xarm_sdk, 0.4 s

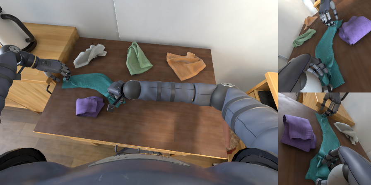R 417 113 826, 1 2 -100, 67 74 2, 40, tips 15 19 124, 21 74 125, 4 74 125, -13 75 122, -27 76 109. L 521 412 847, 0 -2 -100, -19 98 -2, 30, tips 15 -24 124, 21 -69 126, 4 -70 125, -13 -70 121, -28 -72 109. Base. Head 0 62. Camera 115 0 1456, 47 0 -88, 0 -100 0
right.set_servo_cartesian([417.2, 112.8, 826.5, 179.1, -0.3, 138.1])
right.set_gripper_position(353)
right.move_thumb(15.0, 19.2, 124.3)
right.move_index(20.8, 74.0, 125.4)
right.move_middle(4.0, 74.1, 125.2)
right.move_ring(-12.7, 74.6, 121.9)
right.move_little(-27.4, 76.5, 109.3)
left.set_servo_cartesian([520.7, 412.1, 846.5, -178.8, 0.0, -168.9])
left.set_gripper_position(266)
left.move_thumb(15.0, -24.4, 124.2)
left.move_index(21.4, -69.0, 125.6)
left.move_middle(4.3, -69.9, 124.9)
left.move_ring(-12.9, -69.7, 121.4)
left.move_little(-27.9, -72.3, 108.9)
base.move(0.0, 0.0, 0.0)
head.move(0.0, 62.0)

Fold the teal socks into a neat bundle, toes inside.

right.set_servo_cartesian([417.2, 112.8, 826.6, 179.1, -0.3, 138.1])
right.set_gripper_position(355)
right.move_thumb(14.9, 19.3, 124.3)
right.move_index(21.0, 73.8, 125.4)
right.move_middle(3.7, 74.7, 125.8)
right.move_ring(-13.0, 74.1, 121.5)
right.move_little(-27.3, 76.5, 109.2)
left.set_servo_cartesian([519.7, 412.2, 847.4, -178.8, -0.1, -168.9])
left.set_gripper_position(313)
left.move_thumb(14.9, -24.5, 124.1)
left.move_index(20.4, -81.5, 126.1)
left.move_middle(4.3, -69.8, 124.9)
left.move_ring(-13.1, -68.9, 121.7)
left.move_little(-27.8, -72.3, 108.9)
